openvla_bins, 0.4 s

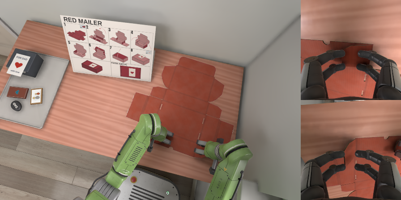R 246 230 898, -16 22 96, -93 -37 -7, 22, tips 18 -20 129, 18 17 129, -18 16 129, -18 -21 130. L 47 177 962, 20 35 92, -92 -26 30, 27, tips 18 22 131, 18 -21 131, -18 -21 131, -18 22 131. Base. Camera 981, 1 -29 -96

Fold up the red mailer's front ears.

89 117 138 130 124 129 44 128 128 128 128 128 128 128 129 129 128 126 128 127 128 128 128 128 128 69 128 126 128 128 128 128 128 128 128 128 127 128 128 128 128
